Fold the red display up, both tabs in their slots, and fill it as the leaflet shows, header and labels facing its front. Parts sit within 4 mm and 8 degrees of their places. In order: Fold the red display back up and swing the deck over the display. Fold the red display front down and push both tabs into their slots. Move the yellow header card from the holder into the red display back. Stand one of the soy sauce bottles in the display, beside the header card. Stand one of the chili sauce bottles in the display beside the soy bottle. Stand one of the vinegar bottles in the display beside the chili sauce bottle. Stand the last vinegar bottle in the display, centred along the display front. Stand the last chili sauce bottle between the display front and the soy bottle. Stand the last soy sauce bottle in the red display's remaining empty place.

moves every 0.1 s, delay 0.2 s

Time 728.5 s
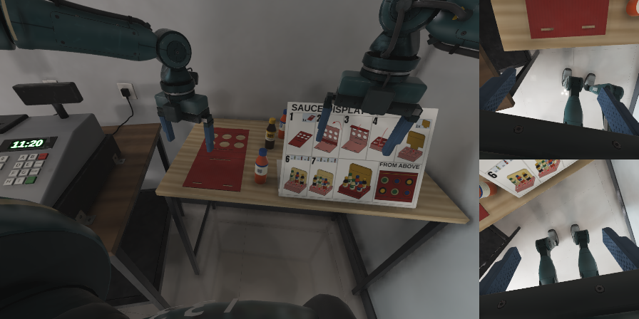C540 R555557329500600500592500460110e600514268 L469572352499600499592500461110e409501309

hold
R500498500 L500498500
R500493500e500493500 L500493500e500493500
R500485500e500485500 L500485500e500485500
R500479500e500479500 L500478500e500479500
R500474500e499477500 L500474500e500477499
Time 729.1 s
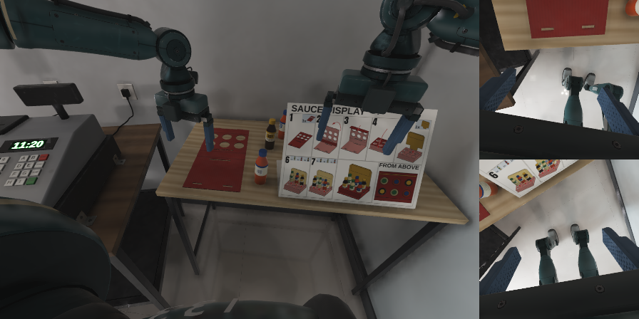C540 R555556329500600500592500460110e600514268 L469572352499600499592500461110e409502308

R500474500e499477500 L500474500e500477499
R500477500e500478500 L500477500e500478500
R500478500e500478500 L500478500e500478500
R500479500e500478500 L500479500e500478500
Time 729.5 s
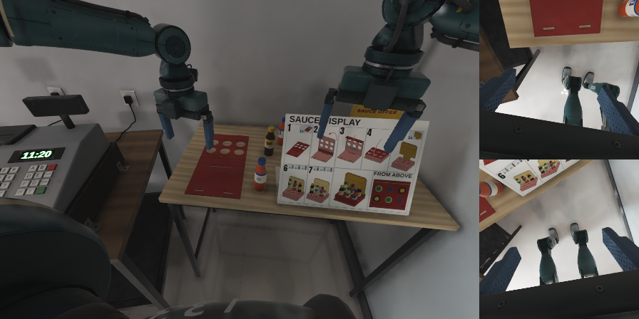C540 R555555329500600500592500460110e600514268 L469570352499600500592500461110e409501308

R500480500e500479500 L500480500e500479500
R499479500e500479500 L500480500e500479500
R500479500e500479500 L500480500e500479500
R500479500e500479500 L500480500e500479500
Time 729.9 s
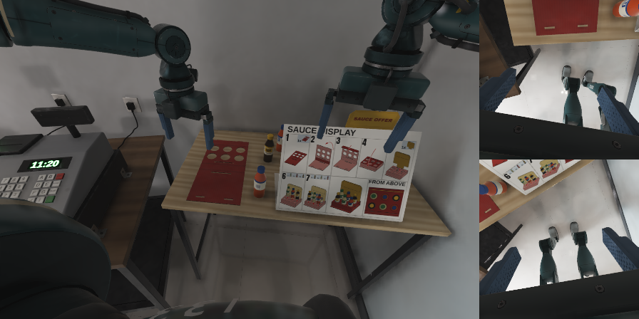C540 R555555329500600500592500460110e600514268 L469570352499600499592500461110e409501308

R500480500e500480500 L500480500e500480500
R500483500e501481500 L500483500e500481501
R500490500e502485500 L500489500e500484502
hold
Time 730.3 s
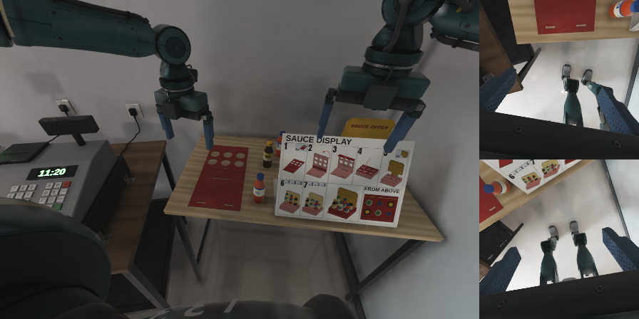C540 R555555329500600500592500460110e600514268 L468570352499600499592500461110e409501308

R500500500
L500500500
hold
hold
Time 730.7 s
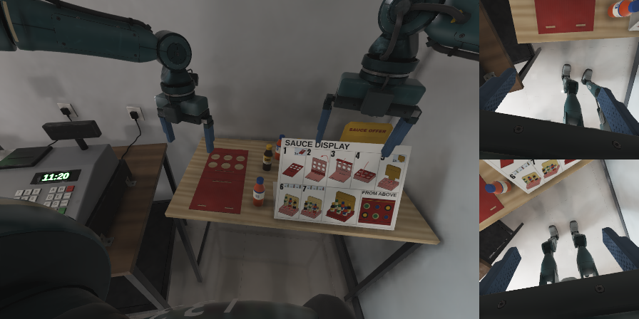C540 R555557329500600500592500460110e600514268 L468573352499600499592500461110e409501309

hold
L498499501
L495498502501499500500
L490496504501497500500
L486495506501496500500
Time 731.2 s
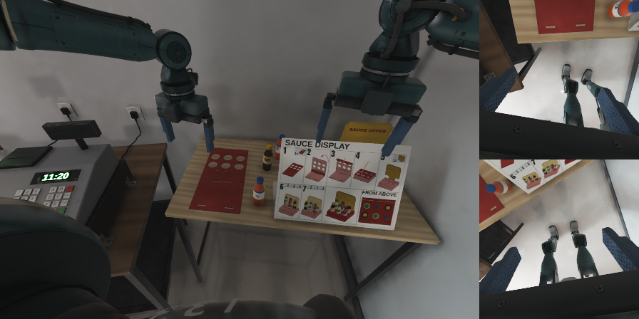C540 R555557329500600500592500460110e600514268 L468572352499600499592500461110e409501309

L481494507502495500500e490500491
L477493508502494499500e489498488
L474492508502493499500e486500486
L470492508503492499500e484503486
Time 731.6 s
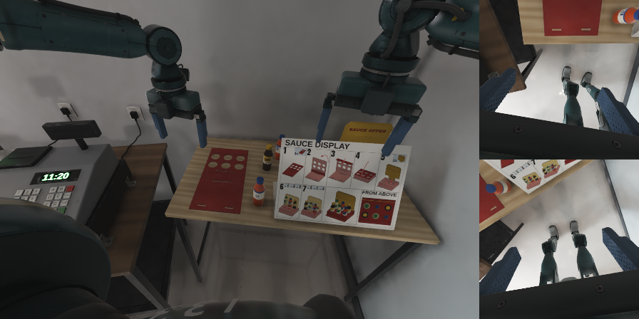C540 R555557329500600500592500460110e600514268 L464571354499600501594501465110e406501306

L467493507503492499500e481505484
L464494506502491498500e480507483
L463495505501491498500e480509483
L463497504501490497500e480512483
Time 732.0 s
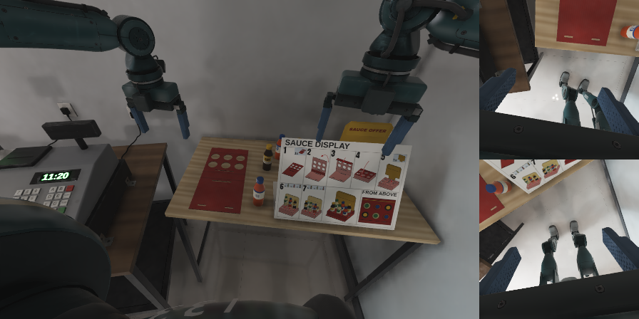C540 R555557329500600500592500460110e600514268 L450567358501600506597500477110e399502300

L463501502501490497500e479515482
L464505500500491496500e480518483
L467508498499492495500e481520484
L470511497499492494500
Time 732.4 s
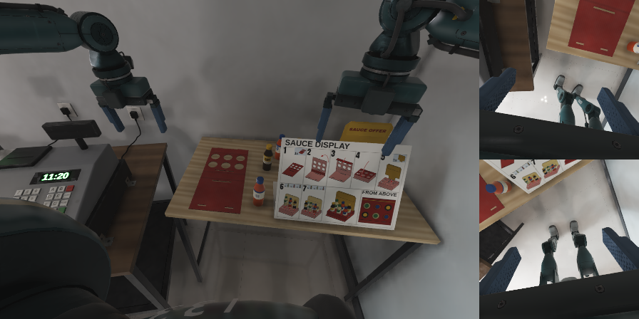C540 R555557329500600500592500460110e600514268 L434565360505600508600496491110e390508292

L476515497498493494500
L482519497497495494500e487528492
L487522497497497494500e489531495
L494523498497498493500e492533500
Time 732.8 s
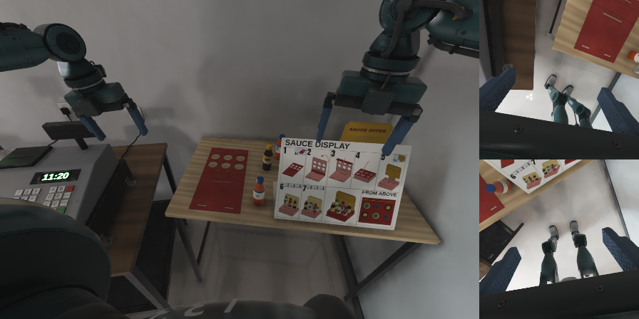C540 R555557329500600500592500460110e600514268 L422569359512599508599488502110e382518287

L501524500496500493500e496532505
L508524501496502494500e499532509
L514523502496503495500e502529512
L519520504497505496500
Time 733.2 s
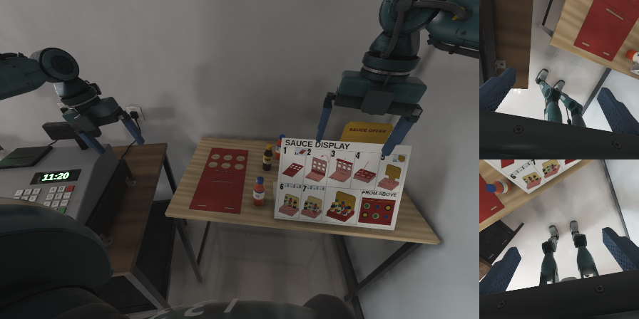C540 R555557329500600500592500460110e600514269 L418580358523597503597477507110e379531286

Re500501500 L522519506497506497500e509525518
L524515507498508498500e510521520
L526510509499509499500e513515522
L526508509499509501500e514510522
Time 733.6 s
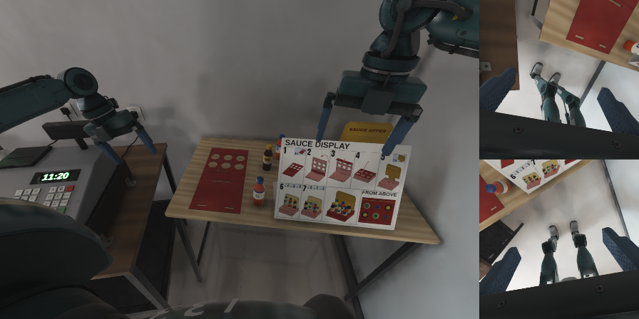C540 R555557329500600500592500460110e600514269 L424589359530595496596471503110e381543292

L524504511500509502500e515507521
L521501512502509503500e515502521
L519499513502509504500e515499519
L517496513503509505500e516495520
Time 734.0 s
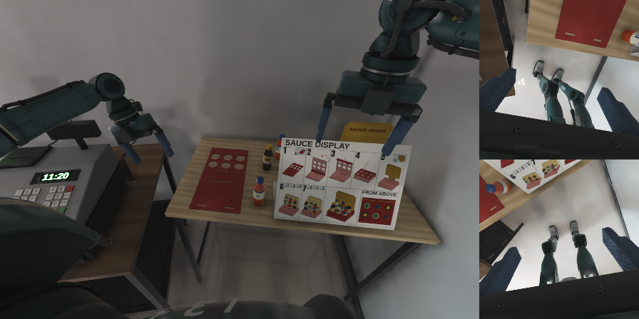C540 R555557329500600500592500460110e600514269 L435593363529595491595471490110e387548302

L515493513503508506500e515494517
L513491512504508507500e515491517
L510490512504507507500e514489515
L508489511504506507500e512489512
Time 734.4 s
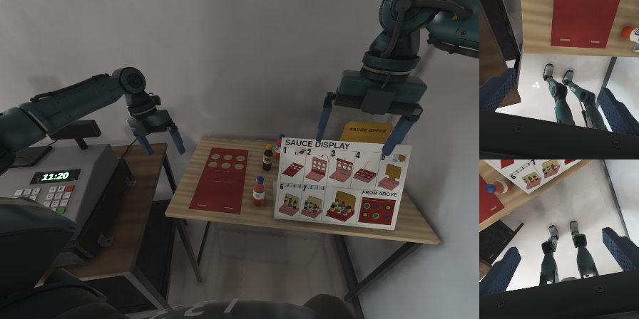C540 R555557329500600500592500460110e600514269 L442591368521597491595478477110e394546310

L507489510504505506500e511489511
Re500499500 L505489510503505506500e510488509
L504489509503504506500e509489507
Re499499500 L503490508503503505500e508490506
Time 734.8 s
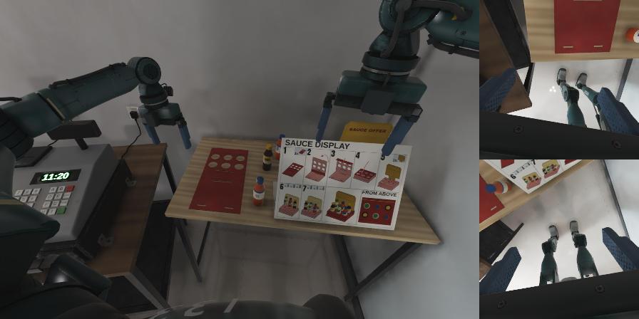C540 R555557329500600500592500460110e600514269 L446588373511599494594487468110e399542315

L502491506503502504500e505491503
L501493505502502503500e504493502
L501494504502502503500e504495503
L500496503e502496501
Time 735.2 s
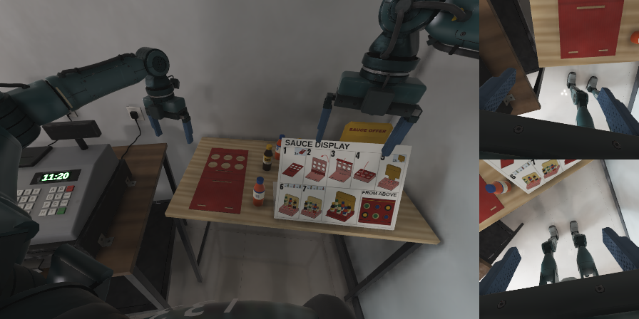C540 R555557329500600500592500460110e600513268 L447583377503600498593497463110e402537318

hold
hold
hold
hold
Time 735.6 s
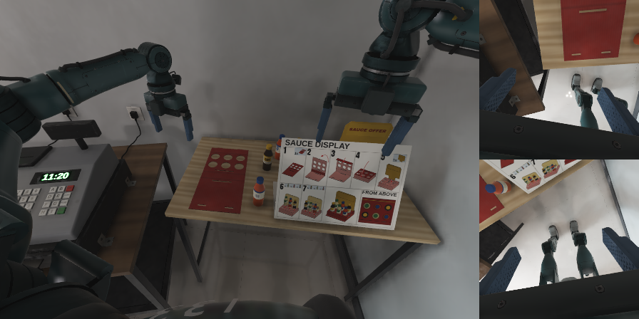C540 R555557329500600500592500460110e600513268 L447581378500600500592500461110e403535318

B501500501
B508499505
B520497513
B534495523
B546494531
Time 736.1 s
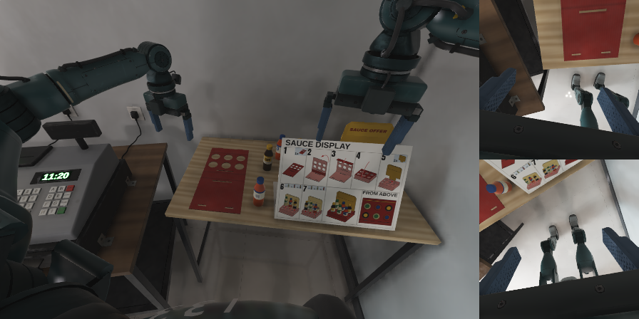C540 R555556329500600500592500460110e600513269 L448581378500600500592500461110e404535319

B555493537
B561493542
B563493544
B563493543
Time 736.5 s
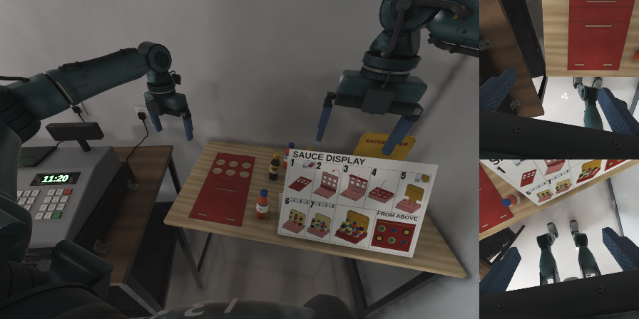C540 R555557329500600500592500460110e600513269 L447581378500600500592500461110e403535319

B560493541
B553493536
B543494530
B531496522
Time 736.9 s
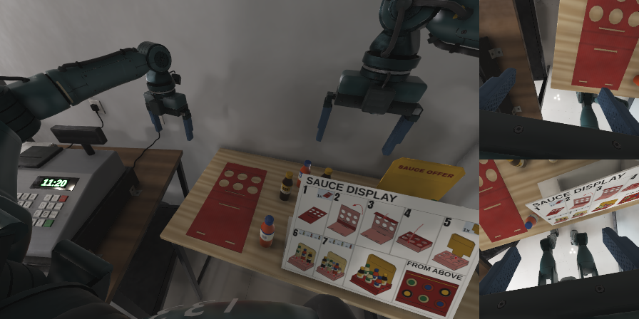C540 R555557329500600500592500460110e600513268 L447581378500600500592500461110e403535318

B518498513
hold
hold
hold
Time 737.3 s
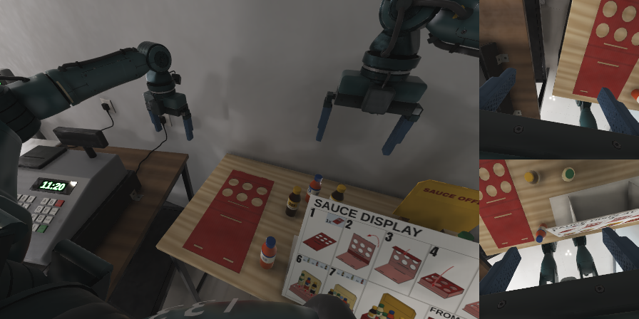C540 R555557329500600500592500460110e600513269 L447581378500600500592500461110e403535318

hold
hold
hold
hold
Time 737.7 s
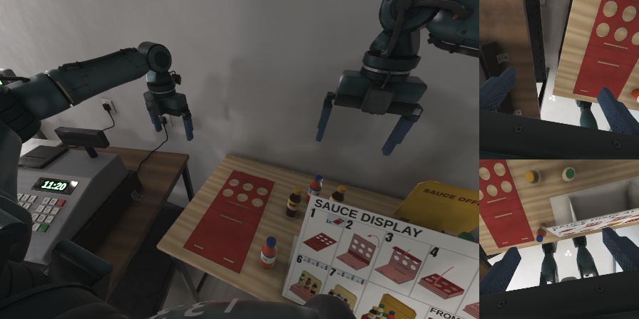C540 R555557329500600500592500460110e600513269 L448581378500600500592500461110e404535318

R502500500500503502478 L512511499
R505500501501506504460 L526524500
R507500501501508505460 L538536500
R507499501501509506460 L544542499
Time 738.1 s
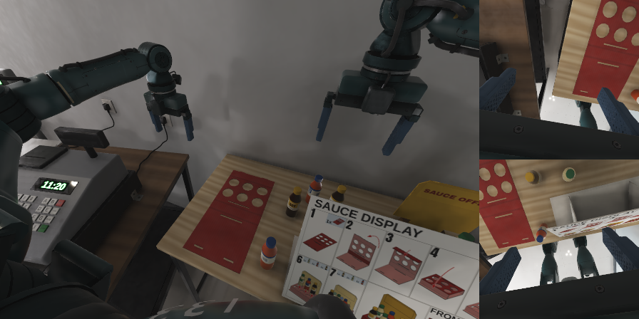C540 R555557329499600500591501459110e601514268 L449582378500600500592500461110e404536319

R507499501501511508460 L545547498
R508499502501514510462 L545549499500501499500e530515515
R510500504499521515500 L544551499
R512501507498527519500 L542551499
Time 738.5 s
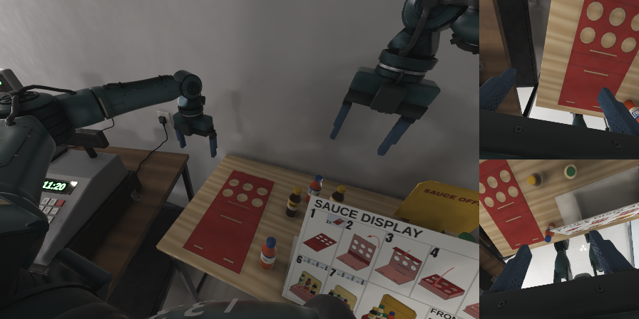C540 R558556329490599502584510447074e605515265 L466600378499600500592500461110e414542325

R510504509496530522500 L541552499
R505505511494530523500 L540552500
R500508513492529524500 L539553500
R497509515490528525500 L537553500e544525500
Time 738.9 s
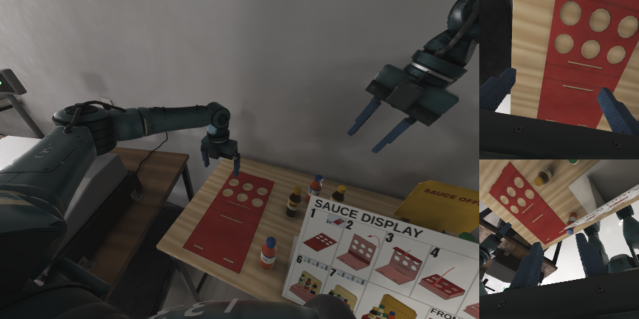C540 R562556331470595507561524424044e612521260 L482618377500600500592500461110e429550330

R492512517488527525500 L531546500
R487514520486526526500 L524535500
R482516521484523526500e498524506 L513519500
R479518523482521527500e494524509
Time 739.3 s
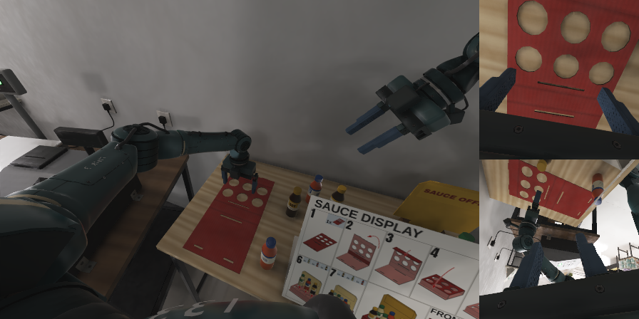C540 R561561338440578515508524403045e616531258 L499643377500600499592500461110e448562331

R474521525480519527500e488529515
R470523528479518527500
R465525530478515527500 L500500500
R463526530478513527500
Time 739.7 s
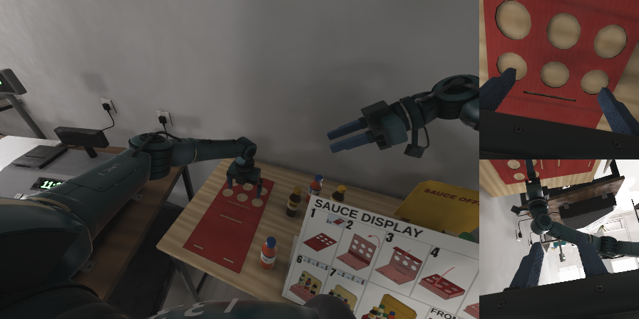C540 R553569348419555520472493404045e613542263 L503648377500600500592500461110e452565330

R464524527480510524500
R471520522484507519500
R483511513492504510500
R494504504498501503500
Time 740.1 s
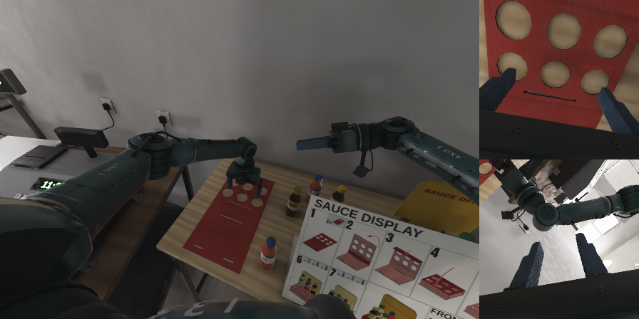C540 R538579359407528523465452420045e601557272 L503648377500600500592500461110e452565330

R500500500500500500500
hold
L500502500
L497512500500499500500
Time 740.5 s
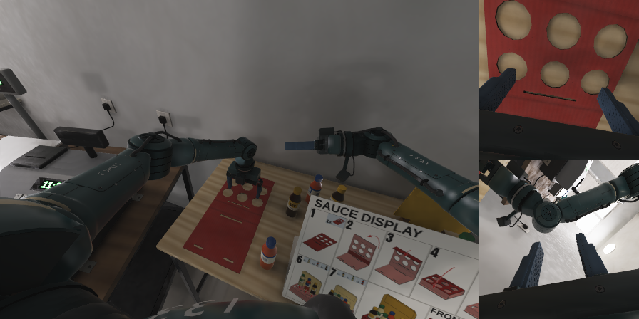C540 R533582363405521524468442425045e595561275 L503648377500600500592500461110e452565330

L495523500500497500500
L495524500
L498518500
L500509500
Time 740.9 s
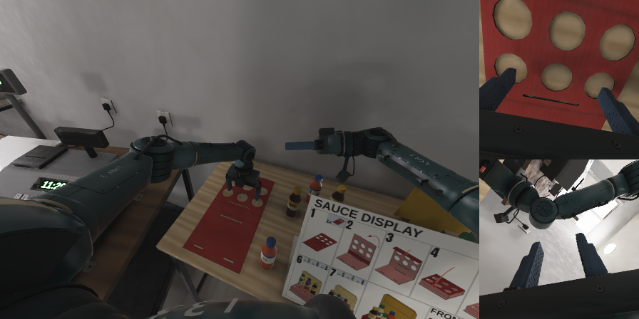C540 R533582363405521524468443425045e595561275 L502653377500600500593500463110e453567329

hold
L500502500500500500493
hold
hold
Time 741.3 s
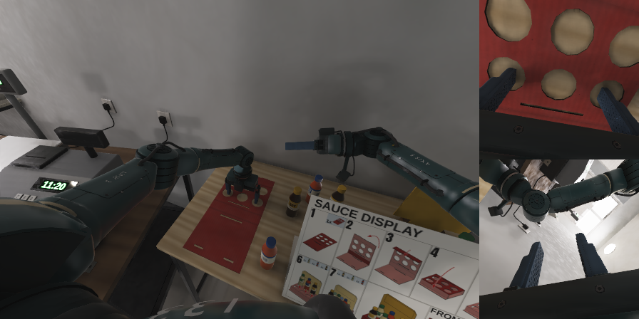C540 R533582363405521524468443425045e595561275 L501657377500600500593500463110e455570328

L500502499500500500493
hold
L499502500500500500493
hold
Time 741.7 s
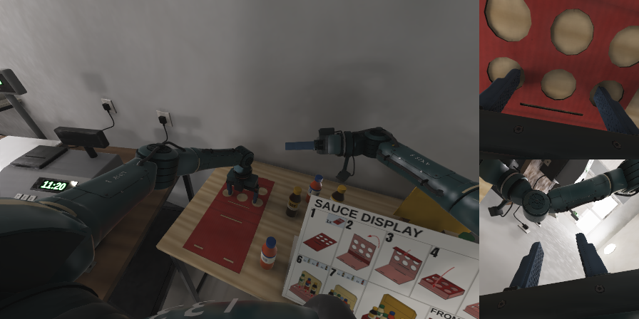C540 R533582363405521524468443425045e595561275 L501657377500600500593500463100e455570328

L499502500500500500493
hold
L499502500500500500493
hold
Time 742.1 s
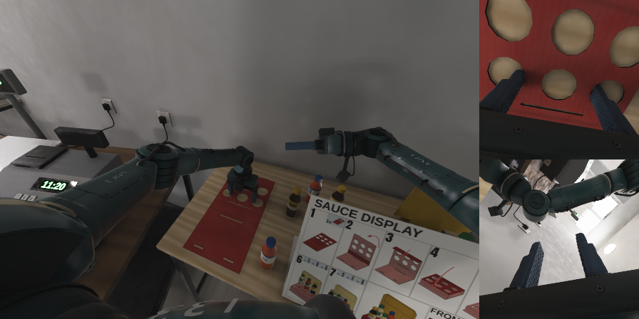C540 R533582363405521524468443425045e595561275 L501657377500600500593500463090e455570328

hold
R498500502500498500500 L499494500503500499500
R495501503500497500500 L499484499507500497500
L499474499510500496500
L499469498511500495500e466477505
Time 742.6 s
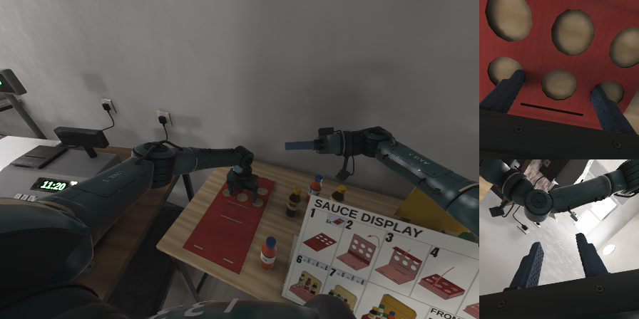C540 R533582363405521522469443424045e594560276 L501655377501600503593500463090e453569328

L500462496514500494500e463474503
L499457494516500493500e461475500
L498454492518500492500e460478496
L497453491519500491500e462481493
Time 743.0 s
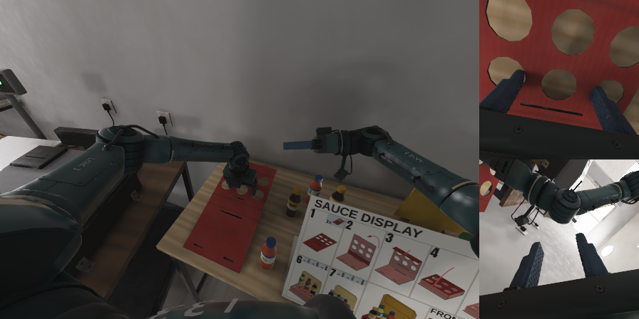C540 R532583363405521521470443424045e592560277 L500641376508597523593501464089e438560330

L497453488519500491500
L497455487520501491500
L496456485521501491500
L495458484521500491500
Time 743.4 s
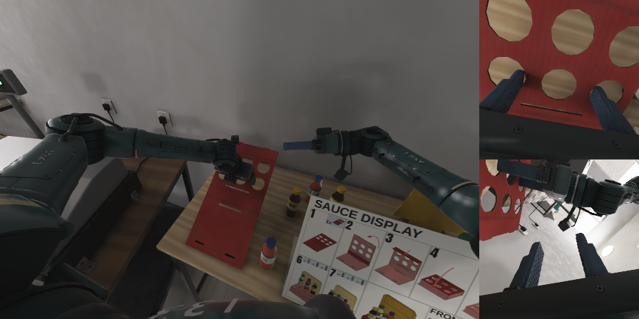C540 R532583363405521522470443424045e592561277 L499622373519585549593500464089e422553328

L494462484520500491500e477500487
L495468486518500492500e483499490
L497482491511500495500
L500494497
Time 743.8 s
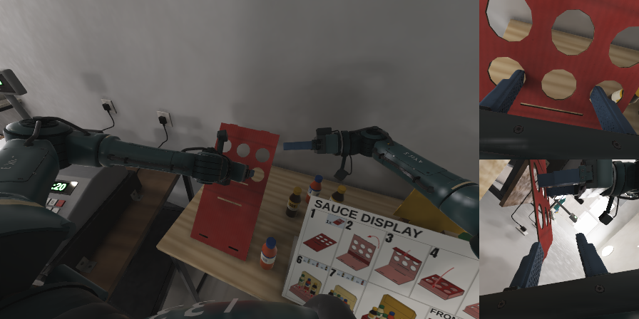C540 R532583363405521522470443424045e592561277 L497606367527566570593500464090e410552322

L500500500501500500500
hold
hold
hold
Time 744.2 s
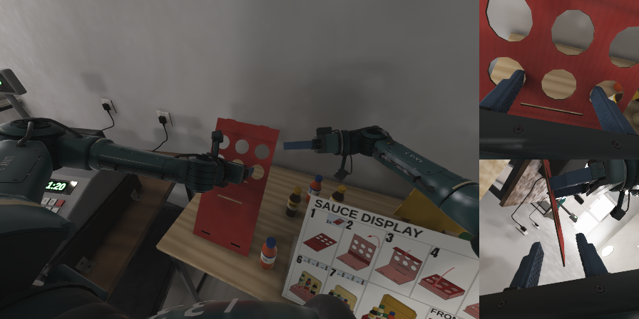C540 R532583363405521522470443424045e592560277 L496601365530557576593500464090e408551321

hold
R488503503
R476505506499500501495
R469507507
R469507507500500500493
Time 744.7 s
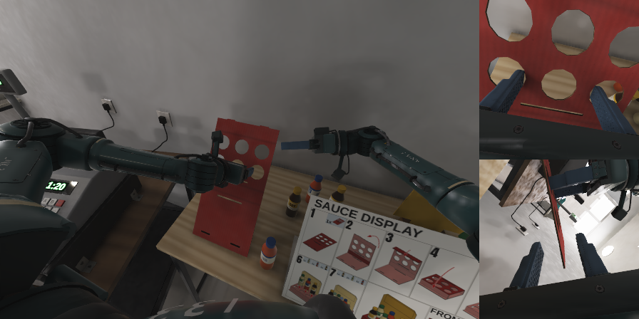C540 R529583364405521522470443424045e591561278 L496601365530557576593500464090e407551321

R470507507
R470507507500500500496
R471506507
R474505506
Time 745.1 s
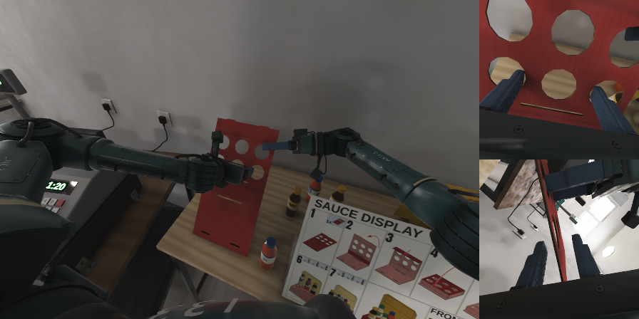C540 R516586367405521521470442424031e582562281 L496601365530557576593500464090e408551321

R484503504
hold
hold
R500500500500500500470
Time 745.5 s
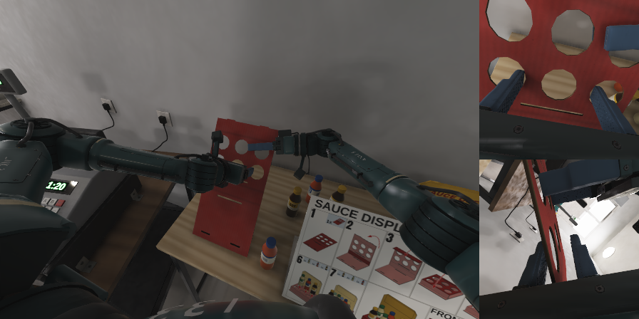C540 R507588369405521521470442424030e573563284 L496602365530557576593500464090e408551321

hold
hold
hold
hold
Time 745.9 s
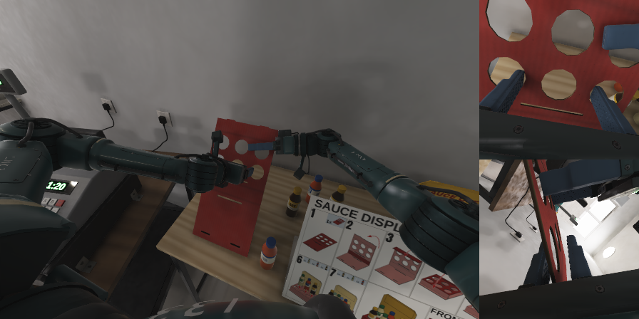C540 R507588369405521521470442424017e572563284 L496601365530557576593500464090e408551321

hold
L501500500500502499504
hold
hold
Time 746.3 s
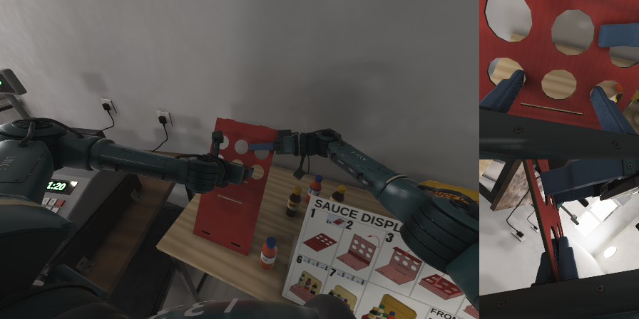C540 R507588369405521522469442424003e573563284 L496601365529557577594500465090e408551321

hold
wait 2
R499499497
hold
hold
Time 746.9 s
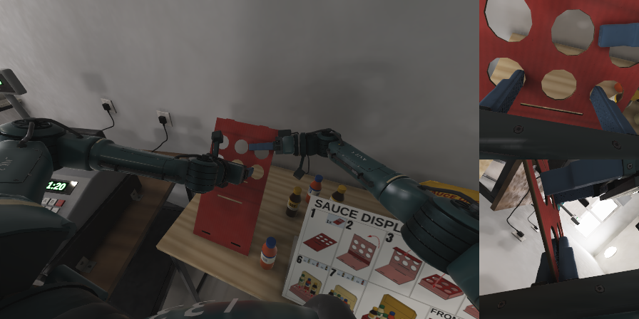C540 R507588369405522522469442425003e573563284 L496601365529557577593500464090e408551321

hold
L501501501499501500521
hold
hold
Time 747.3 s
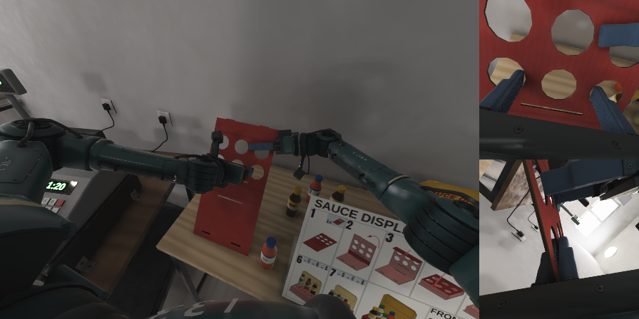C540 R507588369405522523469442425003e574563284 L496601365529557577593500464090e408551321

hold
hold
hold
L498493495500500501500
L494482486499501503500
